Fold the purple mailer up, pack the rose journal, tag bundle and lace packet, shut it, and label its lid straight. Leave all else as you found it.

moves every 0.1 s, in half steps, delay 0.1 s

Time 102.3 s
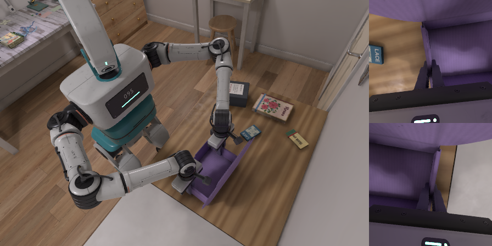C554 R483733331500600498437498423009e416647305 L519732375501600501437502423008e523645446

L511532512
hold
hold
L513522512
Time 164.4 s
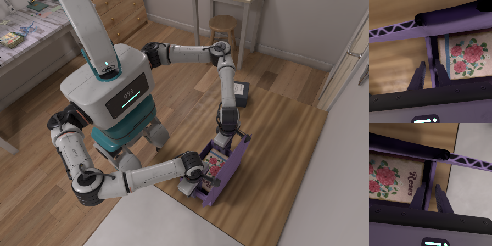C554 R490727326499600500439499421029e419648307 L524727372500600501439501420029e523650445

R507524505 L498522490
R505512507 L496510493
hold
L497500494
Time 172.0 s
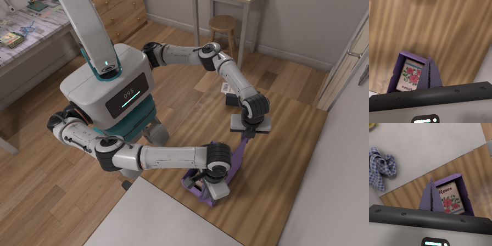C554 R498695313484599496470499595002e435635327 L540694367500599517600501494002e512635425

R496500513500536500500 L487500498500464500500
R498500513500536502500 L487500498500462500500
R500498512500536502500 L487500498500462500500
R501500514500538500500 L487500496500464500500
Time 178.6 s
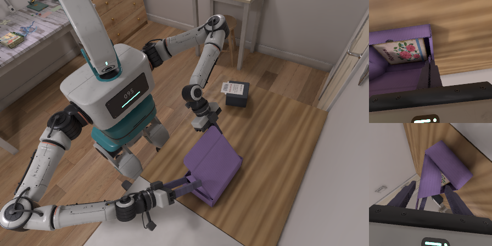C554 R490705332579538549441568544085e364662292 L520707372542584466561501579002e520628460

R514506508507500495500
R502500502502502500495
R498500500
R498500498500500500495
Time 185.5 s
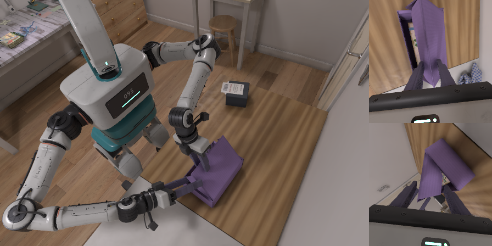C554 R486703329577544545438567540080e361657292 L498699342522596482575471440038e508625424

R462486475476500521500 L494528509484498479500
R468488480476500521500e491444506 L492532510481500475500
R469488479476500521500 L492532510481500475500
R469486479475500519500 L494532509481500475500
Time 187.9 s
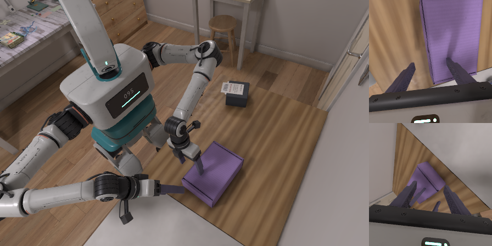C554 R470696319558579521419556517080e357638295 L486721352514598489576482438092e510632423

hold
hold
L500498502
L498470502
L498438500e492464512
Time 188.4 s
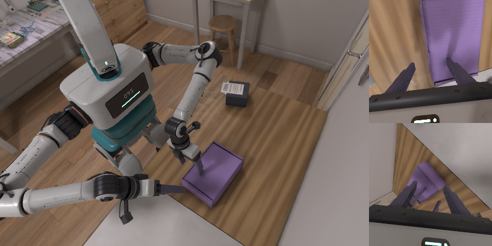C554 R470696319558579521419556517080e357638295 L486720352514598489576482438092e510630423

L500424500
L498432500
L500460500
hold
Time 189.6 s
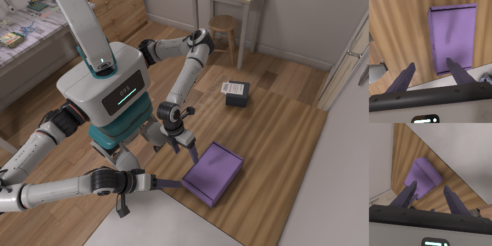C554 R466696326558579522418555515080e353638299 L480705359513599489577483439092e503624432

B446499516
B441499517
B437499518
B435499519
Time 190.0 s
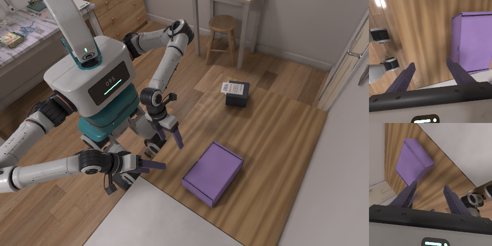C554 R448696347556579525417555510080e337637314 L461705381514598490581483444092e478624456

B435499520
B437499519
L500500500 B441499518
B446499516
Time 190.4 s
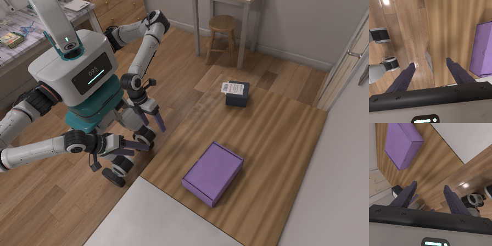C554 R430696367555579528417556505080e321637328 L441705401515598491584482449092e453624478

B453499514
B462499511
R502502498 B472500508
B482500506
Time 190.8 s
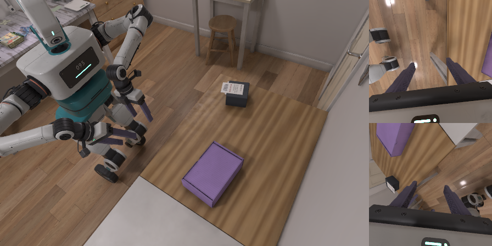C554 R418696378554579530417556502080e310637335 L427705413515598491586482452092e437624490

B492500503
hold
hold
hold
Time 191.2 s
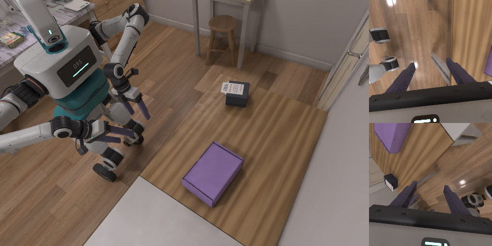C554 R417696379553579530417556502080e309637336 L426705415515598491586483452092e435624492

hold
L538498527496496491491
L577496552492494479482
L590492562489494478500
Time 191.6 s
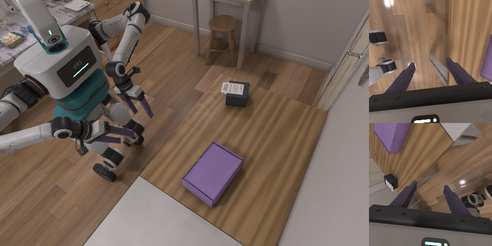C554 R417696379553579530417556502080e309637336 L432705419521597490586477454092e436623494

L590492562491492477473
L590492562491492477500
L590492562491492475487e502494573
L588492562491492475500e500496571
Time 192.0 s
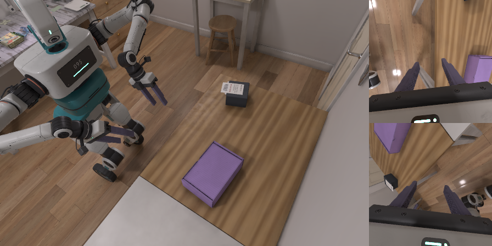C554 R417696379553579530417556502080e309637336 L452703432538591484582459461056e439621512

L587492560491492477491e499506569
L587492560491492477500e497512570
L590492562491492475493e497518566
L589494560491492477500e496522564
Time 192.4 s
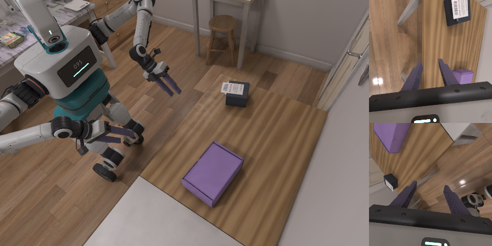C554 R417696379553579530417556502080e309638336 L472701446555581480575442470040e439622528

L589500558492492479497e497530560
L590508554492494479500e501550557
L593514549494494481500e503554548
L594520545495494483500e502544532
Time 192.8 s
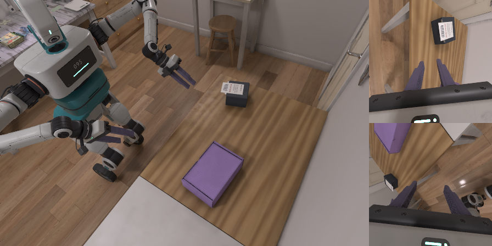C554 R417696379553579530417556502080e309637336 L492702458568570479567429477037e439630542

L594526541495494485500e501546528
L593530539493496485500e502552522
L587528536493496485500
L551516521
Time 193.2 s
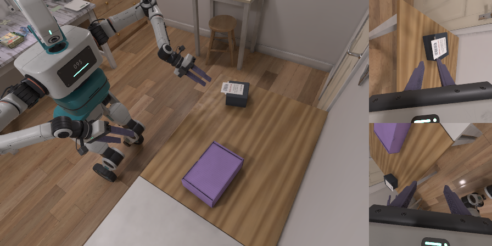C554 R417696379553579530417556502080e309638336 L513708467576561478559421483037e439641549

L515504505
hold
hold
hold
hold
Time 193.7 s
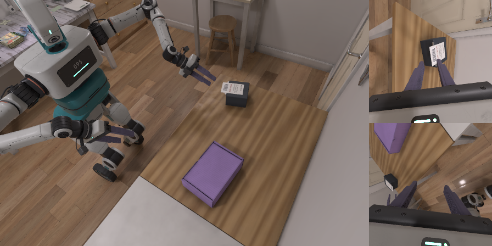C554 R417696379553579530417556502080e309637336 L517709469578559478557419485037e439644549

L502498498
L501498496
hold
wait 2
L518516497498500490500
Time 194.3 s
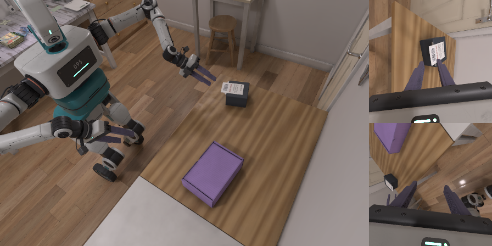C554 R417696379553579530417556502080e309637336 L517709468578559478557419485037e439643549

L537530493497498482500
L541528490497498484500
L537514491
L535508491497502496500
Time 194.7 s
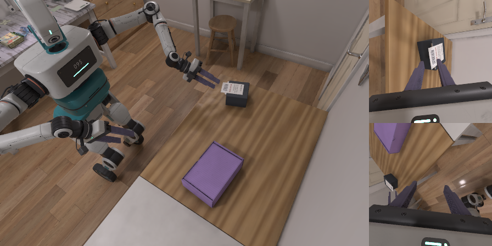C554 R417696379553579530417555502080e309637336 L523714467583551478550414487037e442648545

L535506491
L533506492500500500500
L529504492
L517504495
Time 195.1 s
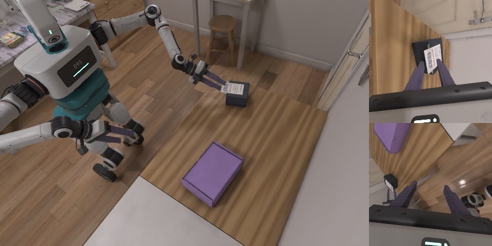C554 R417696379553579530417556502080e309637336 L532715465584550477548413487037e444651540

hold
hold
L500498500500500500463
hold
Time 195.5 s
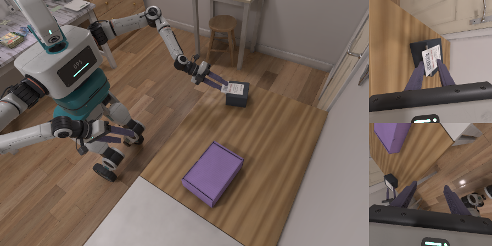C554 R417696379553579530417556502080e309637336 L533716464584550477548413487037e444651539

L500500500
hold
hold
hold
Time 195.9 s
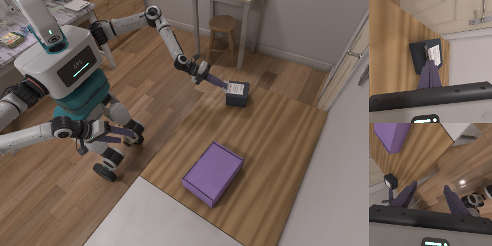C554 R417696379553579530417556502080e309637336 L534715464584550477548413487000e444651539

hold
hold
L502490500e500488498
L506476499e499476496
L510460498e498478500
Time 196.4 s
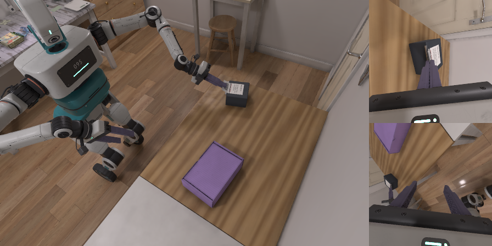C554 R417696379553579530417555502080e309637336 L534715464583550478549414487000e444648539

L512458498
L510458498
L506452499
L500444500500500502500
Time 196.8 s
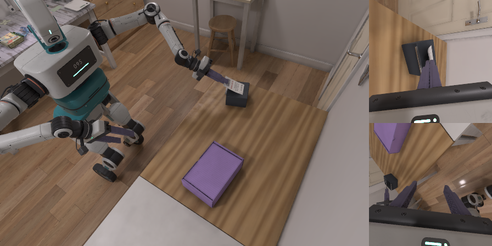C554 R417696379553579530417556502080e309637336 L536705464584550477548413487000e443644540

L496438501501500504500
L496434501501500504500e491460504
L496440503501500504500
L496464501
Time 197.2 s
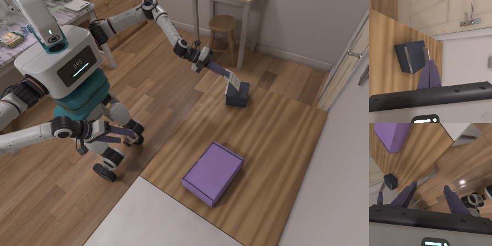C554 R417696379553579530417556502080e309637336 L535693464582552477550415487000e442638541

hold
L502500500
hold
B501500499
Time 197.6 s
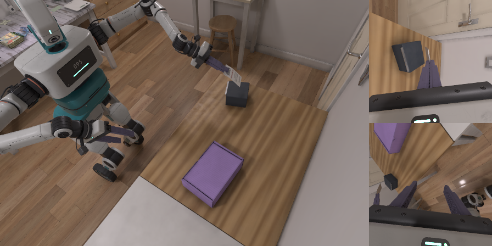C554 R417696379553579530417556502080e309637336 L535688464582553478551415487000e441636541

B503500492
L500500500 B506500479
R500500498 L500500498 B510500464
L499500496 B514499451
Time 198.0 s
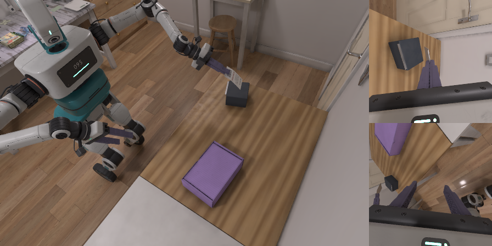C554 R414696375555579528417556505080e303637336 L536688454581553474550415484000e447636533

R500502498 L501500496 B518499441
R498502498 L501500496 B520499434
B520499430
L498500498 B520498430
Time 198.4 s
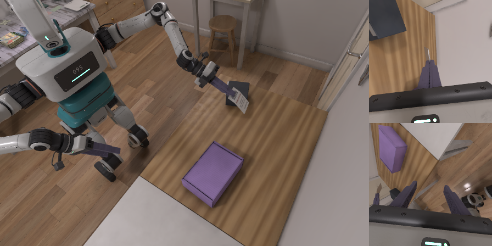C554 R403696359558579519419556519080e289638338 L537688417576553461547415477000e460636512

B519499434
B517499441
L501500504 B514499451
B510499463
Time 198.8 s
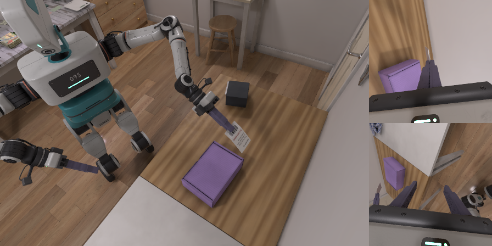C554 R384696340561579505425556536080e267638346 L527688367565553446541415466000e474636474

R502500500 B506500477
L503498504
R502498502 L503500506
hold
